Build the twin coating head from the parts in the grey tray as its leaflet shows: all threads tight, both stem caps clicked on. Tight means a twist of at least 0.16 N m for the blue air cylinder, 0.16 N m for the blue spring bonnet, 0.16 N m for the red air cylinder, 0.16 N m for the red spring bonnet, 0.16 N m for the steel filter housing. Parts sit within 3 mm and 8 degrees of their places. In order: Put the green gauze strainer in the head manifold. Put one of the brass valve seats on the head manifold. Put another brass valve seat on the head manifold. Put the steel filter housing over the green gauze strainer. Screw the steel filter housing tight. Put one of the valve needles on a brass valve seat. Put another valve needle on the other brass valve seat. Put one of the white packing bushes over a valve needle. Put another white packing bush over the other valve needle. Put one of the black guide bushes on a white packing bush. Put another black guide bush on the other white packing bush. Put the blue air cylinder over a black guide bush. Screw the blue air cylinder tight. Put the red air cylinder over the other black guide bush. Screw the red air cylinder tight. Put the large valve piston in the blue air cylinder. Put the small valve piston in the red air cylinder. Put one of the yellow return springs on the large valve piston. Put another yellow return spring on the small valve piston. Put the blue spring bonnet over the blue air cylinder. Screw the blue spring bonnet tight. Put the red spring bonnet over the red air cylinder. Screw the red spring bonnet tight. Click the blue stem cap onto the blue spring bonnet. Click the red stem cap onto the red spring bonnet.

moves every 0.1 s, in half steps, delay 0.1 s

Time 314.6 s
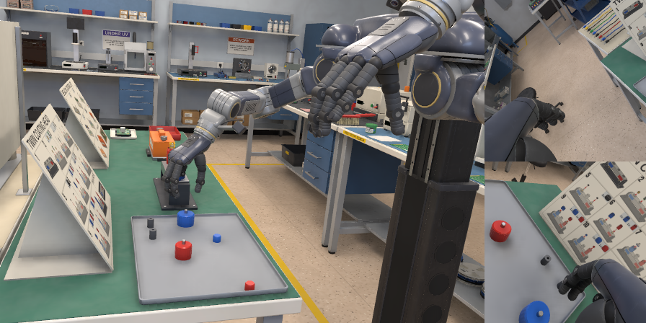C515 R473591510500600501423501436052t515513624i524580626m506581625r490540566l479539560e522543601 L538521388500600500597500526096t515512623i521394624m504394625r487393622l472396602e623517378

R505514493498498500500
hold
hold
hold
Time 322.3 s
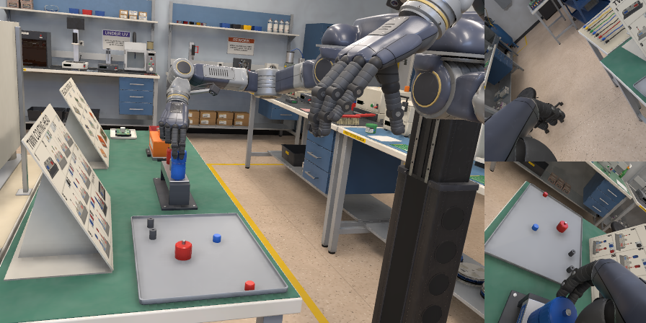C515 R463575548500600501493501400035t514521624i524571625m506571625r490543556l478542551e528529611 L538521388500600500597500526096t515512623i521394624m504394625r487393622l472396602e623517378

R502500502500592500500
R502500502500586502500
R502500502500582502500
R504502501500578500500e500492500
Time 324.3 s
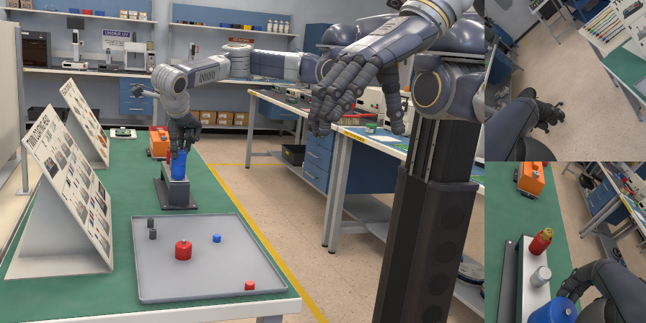C515 R463576548499600500532500595036t515521624i524571625m506571625r490543556l478542551e499511582 L538521388500600500597500526096t515512623i521394624m504394625r487393622l472396602e623517378

Rt500498500i500503500m500503500e499486496
R502500500500496500500t501497500i500504500m500504500
R502498500500494500500t500495500i500506500m500505500r500499502l500499501e499482496
R502498502500486500500t500497500r500498504l501498503e502468498
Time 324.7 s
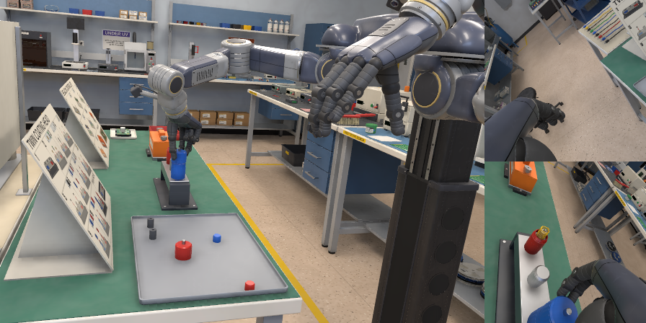C515 R463576548500600500535500594041t515518624i524574625m506574625r490543556l478542551e498508581 L538521388500600500597500526096t515512623i521394624m504394625r487393622l472396602e623517378

R502498502500468500500r500497505l501497504e503452495
R502498502500444500500m500501500r500499506l501499505e511446506
R502498502498418500500r500500504e520452521
R503500504500402498500r500501503l500500502
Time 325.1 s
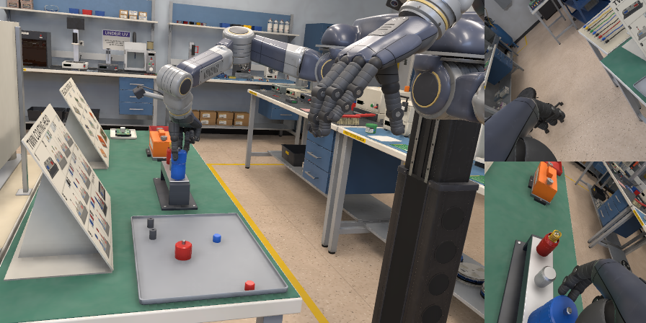C515 R463576548500600500511500599048t515515624i524578625m506578625r490540561l479539556e500499581 L538521388500600500597500526096t515512623i521394624m504394625r487393622l472396602e623517378

R503500504500398500500r500500502l500500502e539496562
R502500502498398500500r500500502e551526583
R500498502498396500500l500500502
R500498502500396502500r500499501
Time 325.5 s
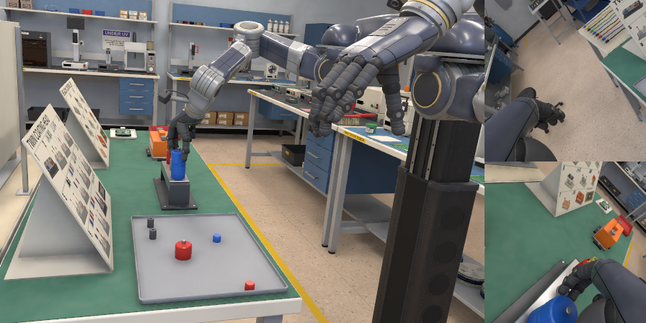C515 R463576548500600500439500579049t515515624i524579625m506578625r490541565l479539559e508497594 L538521388500600500597500526096t515512623i521394624m504394625r487393622l472396602e623517378

R502498502500396502500
R502498500498404500500
R502498502498416500500
R500500502498424500500
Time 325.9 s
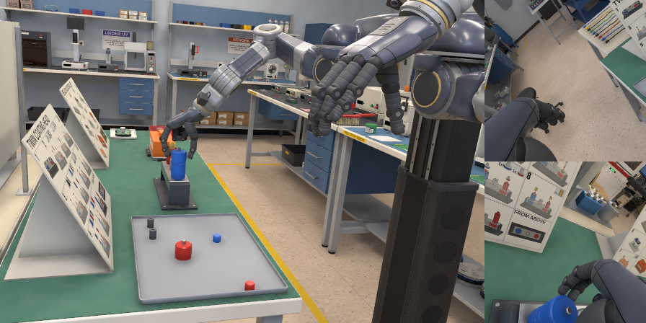C515 R463576548500600501401500515049t515515624i524579625m506578625r490540566l478539560e524496609 L538521388500600500597500526096t515512623i521394624m504394625r487393622l472396602e623517378

R498500502498432500500e543504525
R498498502498440500500
R500498502498446500500
R501498504498446500500e514516510
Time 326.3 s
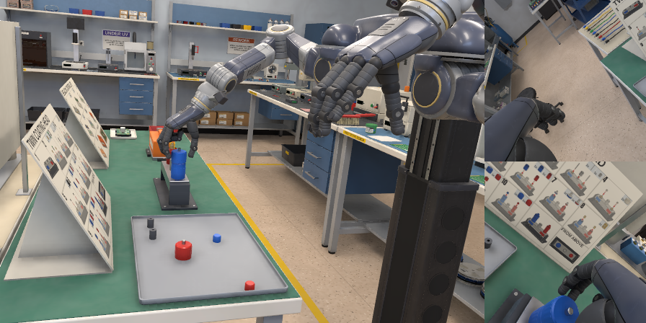C515 R463576548500600500407501463049t515515624i524579625m506578625r490540566l478539560e533495614 L538521388500600500597500526096t515512623i521394624m504394625r487393622l472396602e623517378

R500498502500444500500e516568522
R500498500500440502500e514612522
R500500500498438502500e506620509
R501500504500432500500e488604492
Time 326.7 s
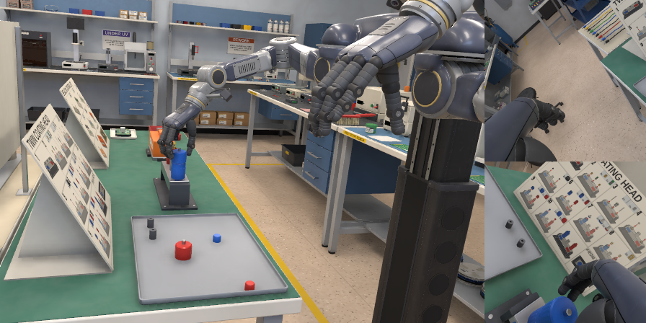C515 R463576548500600500430500429049t515515624i524579625m506578625r490540566l478539560e537507618 L538521388500600500597500526096t515512623i521394624m504394625r487393622l472396602e623517378

R502500502502418500500
R502500500500404500500
R502500500500398500500e423510454
R502498500500402500500
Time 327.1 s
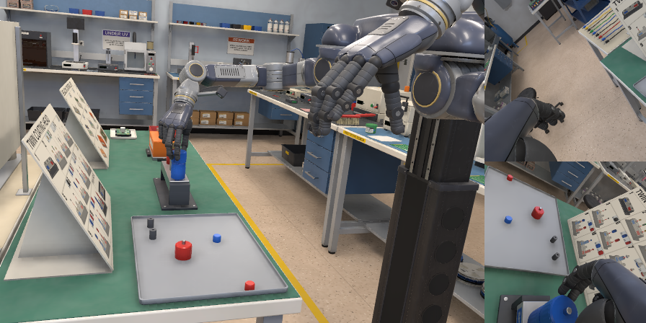C515 R463576548500600500482500402049t515515624i524579625m506578625r490540566l478539560e530524614 L538521388500600500597500526096t515512623i521394624m504394625r487393622l472396602e623517378

R502496500500422502500
R502498500500446500500
R502500502502472500500e472486478
hold
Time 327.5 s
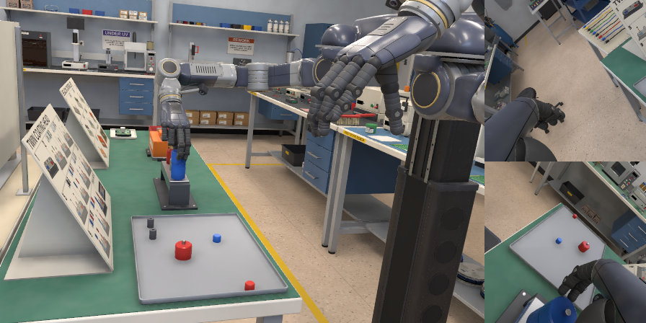C515 R463576548500600499540499408049t515515624i524579625m506578625r490540566l478539560e517524605 L537521388500600500597500526096t515512623i521394624m504394625r487393622l472396602e623517378

hold
hold
Rt500505500i500495500m500496500
hold
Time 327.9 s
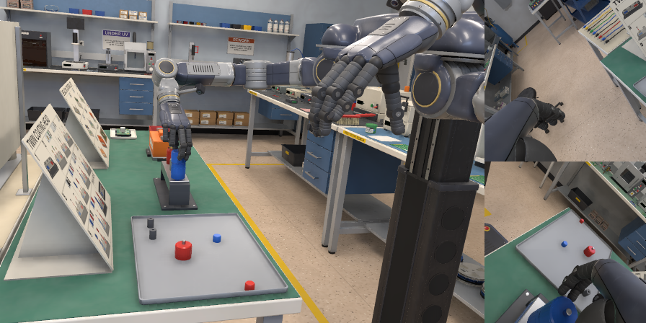C515 R463576548500600500543500410048t515515624i524578625m506578625r490540566l478539560e516522604 L538521388500600500597500526096t515512623i521394624m504394625r487393622l472396602e623517378

Rt500505500i500495500m500496500
Rt500504500i500495500m500496500
Rt500499500i500495500m500496500
Ri500499500m500496501
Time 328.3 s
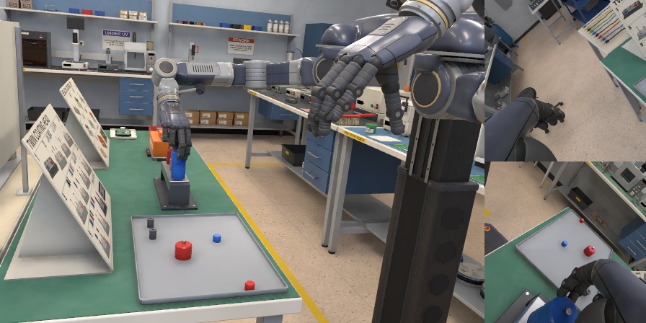C515 R463576548500600500543500410038t515519625i524572626m506573625r490540566l478539560e516522604 L538521388500600500597500526096t515512623i521394624m504394625r487393622l472396602e623517378

Rt501504499i499498499m500499500
Rt501511499i499495499m500498499r500500498l501500498
Rt501515498i499493499m500495498r500500497
Rt501515498i499492499m500494498r500500497l501500497
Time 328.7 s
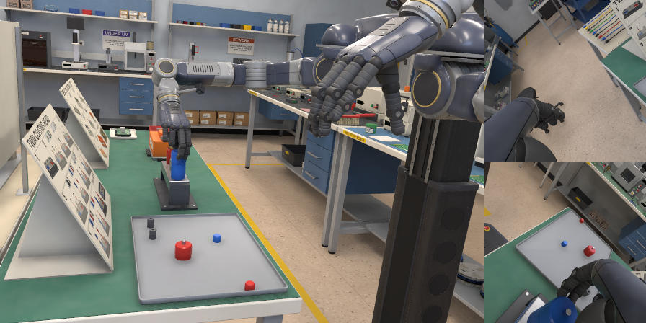C515 R463576548500600500543500410037t515520624i524572625m506572625r490540565l479539559e516522604 L538521388500600500597500526096t515512623i521394624m504394625r487393622l472396602e623517378

R502498502500506500500t501515497i499490498m500493498r500500497
R502498500500526500500m500492498r500500497l501500497
R502500500500550500500r500500497
R502500502500578502500i499491498m500493498r500500497l500500498e560506544
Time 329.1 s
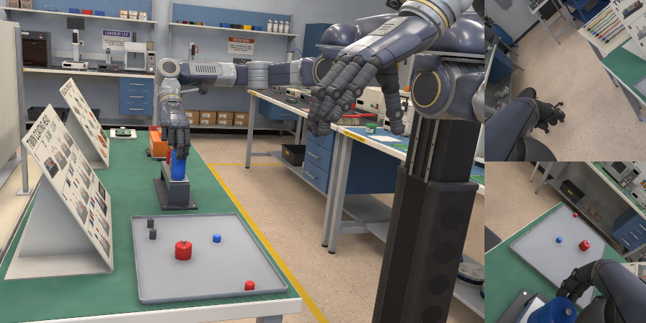C515 R463576548500600500531500405036t514521624i524571626m506571625r490540561l479539555e518523605 L538521388500600500597500526096t515512623i521394624m504394625r487393622l472396602e623517378

R502500502500596502500r500501497l500500498
R502500502500602500500e573486544
R500500502500598500500t503515497l500501498e557458535
R502500502498584500500r499501498e539440524
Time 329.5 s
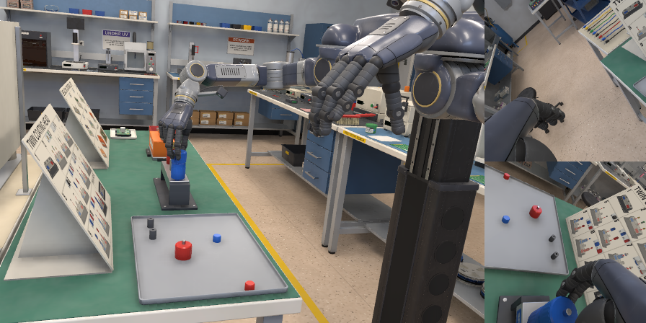C515 R463576548500600501462501408036t514521624i524571625m506571625r491540558l479539553e532522615 L538521388500600500596500526096t515512623i521394624m504394625r487393622l472396602e623517378

R502500502500572502500
R502500502502566500500
R502500502500562500500r500502499l500501499e490426491
R504500501500560500500
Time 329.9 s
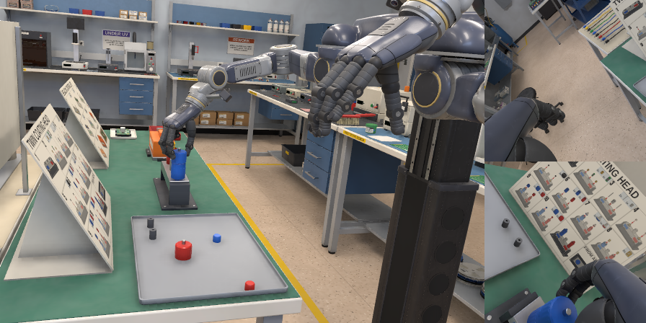C515 R463576548500600500420501440036t514521624i524571625m506571625r490541556l479540552e537509618 L538521388500600500597500526096t515512623i521394624m504394625r487393622l472396602e623517378

R504500501500560500500
R502500502500566500500
R502500502500578500500
R502500502500588500500e440526470
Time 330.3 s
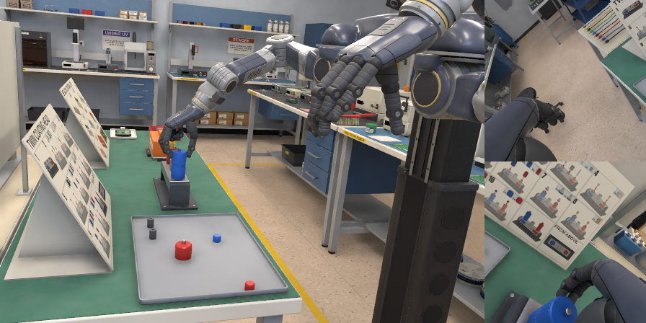C515 R463576548500600500401500483036t514521624i524571625m506571625r490543556l478541551e534502616 L538521388500600500597500526096t515512623i521394624m504394625r487393622l472396602e623517378

R502500500500596500500
R502500500502602500500e410524438
R502500500502606500500
R502500502502606498500e418528423
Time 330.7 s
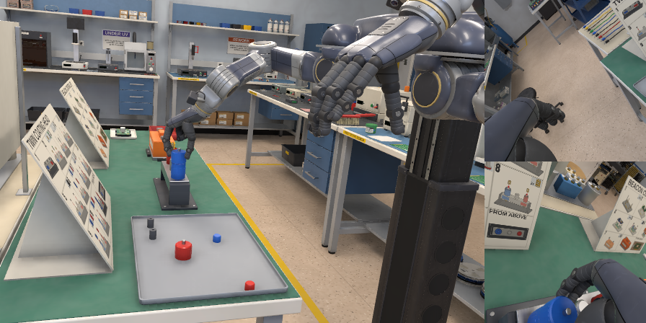C515 R463576548499600499415500553036t514521624i524571625m506571625r490543556l478541551e519508607 L538521388500600500597500526096t515512623i521394624m504394625r487393622l472396602e623517378

R502500502502606498500e429498419
R502502502502606498500e437460415
R504500501502606498500e449440415
R504500501502604498500t504516497l500501500e462440421
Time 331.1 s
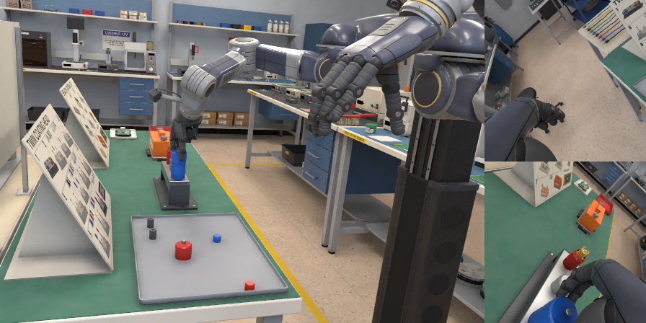C515 R463576548499600500477500597036t514520624i524571625m506571625r490543556l478541551e504507591 L538521388500600500597500526096t515512623i521394624m504394625r487393622l472396602e623517378

R502500500500586498500e475454437
R502498500500562498500t503512498i499494499m499495499e484474456
R502498500500534498500t501504500i500498500m500498500l500499500
R502500502500514498500t500499500i500501500m500501500e496496489
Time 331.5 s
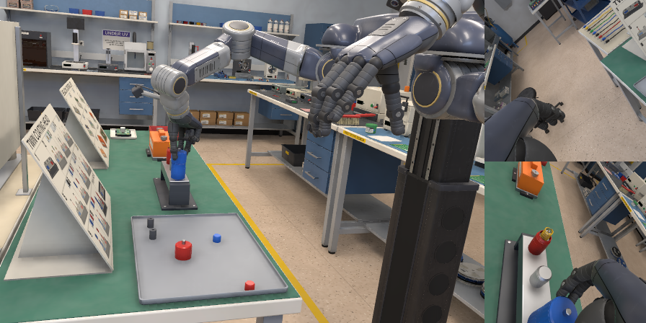C515 R463576548499600501533500595036t514520624i524571626m506571625r490543556l478542551e499497578 L538521388500600500597500526096t515512623i521394624m504394625r487393622l472396602e623517378

R502500502498502498500t500498500i500502500m501502500
Rt500497500i500503500m500503500
R502500500500496500500t500496500i500504500m500504500
R502500500500492500500i500505500m500505500r500498504l500500503
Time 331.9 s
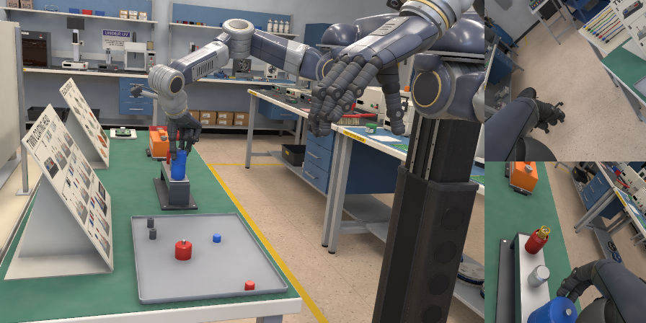C515 R463576548500600500535500594042t514517625i524574626m506574625r490543556l478541551e498496577 L538521388500600500597500526096t515512623i521394624m504394625r487393622l472396602e623517378

R502498502500474500500t501498500r500499504l501499503
R502498502500454500500i499502500r500498507l501498506
R502500502500428500500t501500500l501500503e516474520
R503500504500408500500r500500503l500500503e526486542
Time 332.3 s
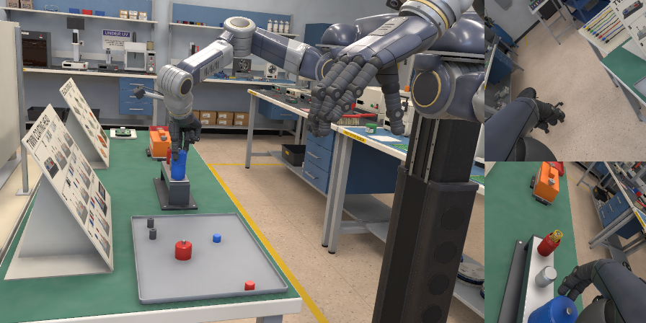C515 R463576548500600500509500600049t515515625i524578626m507578625r490541562l478539556e499495578 L538521388500600500597500526096t515512623i521394624m504394625r487393622l472396602e623517378

R503500504500398500500r500500502e535518571
R502500502498396500500r500500502l500500502e545534584
R502500502498398500500e558534589
R502498502498398500500r500500502l501500501
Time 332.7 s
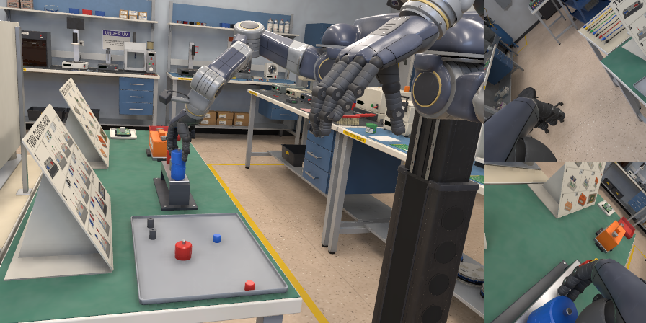C515 R463576548500600500437500578049t515515625i523578626m507578625r490541565l478540558e507496592 L538521388500600500597500526096t515512623i521394624m504394625r487393622l472396602e623517378

R500498500498396500500
R502500500500398502500e580482561
R502500502500410502500l500499501
R502498502498420500500e561496538
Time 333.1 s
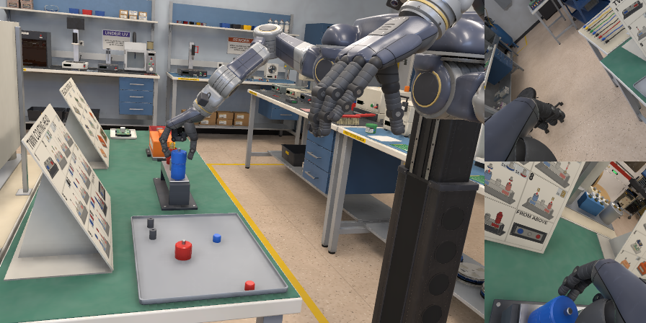C515 R463576548500600501401500513049t515515625i523578626m507578625r490541566l479540559e523496608 L538521388500600500597500526096t515512623i521394624m504394625r487393622l472396602e623517378

R500500502498428498500e547502528
R500500502498436500500
R499498504498444500500e525506514
R499498504498446500500e519530515
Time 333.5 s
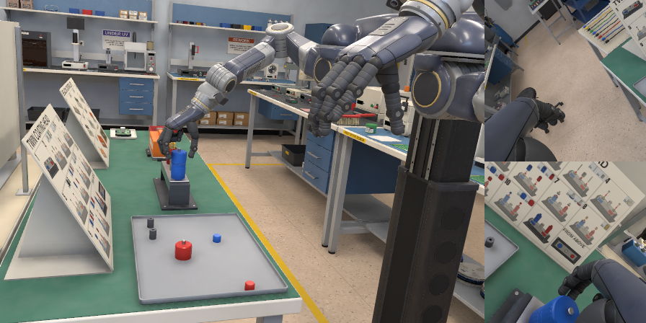C515 R463576548500600501408501461049t515515625i523578626m507578625r490540566l478539560e533494614 L538521388500600500597500526096t515512623i521394624m504394625r487393622l472396602e623517378

R500500502498444500500e518558519
R500498502500440500500e513594518
R502498500500436500500e506616509
R502500500498432500500e495614495
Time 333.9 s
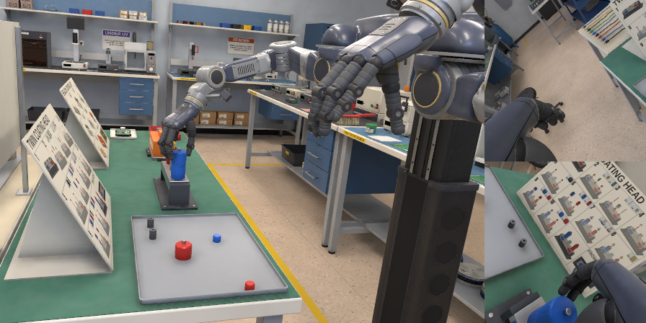C515 R463576548500600500432501427049t515515625i523578626m507578625r490540566l478539560e537506618 L538521388500600500597500526096t515512623i521394624m504394625r487393622l472396602e623517378

R502500502500420500500
R502500502500406502500
R502500500500398502500e425516456
R502500500500400500500
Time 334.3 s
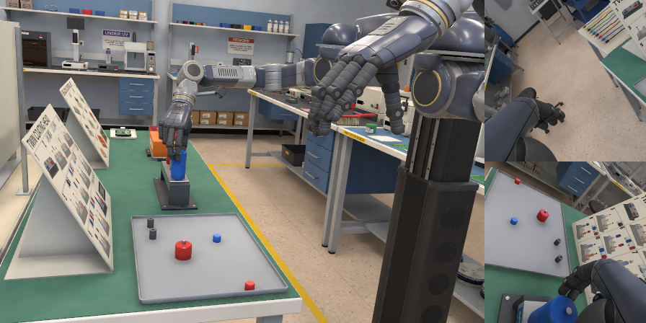C515 R463576548500600499488499401049t515515625i523578626m507578625r490540566l478539560e531524614 L538521388500600500597500526096t515512623i521394624m504394625r487393622l472396602e623517378

R500498500502418500500
R500498500502440500500e449486460
R502498502502468502500
hold
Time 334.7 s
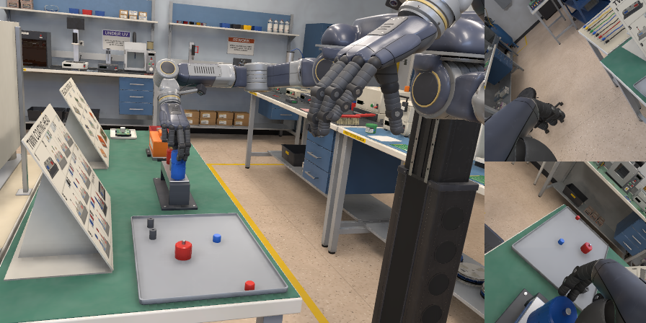C515 R463576548500600499542499409049t515515625i523578626m507578625r490540566l478539560e517524604 L537521388500600500597500526096t515512623i521394624m504394625r487393622l472396602e623517378

R502498502500498500500
hold
hold
hold
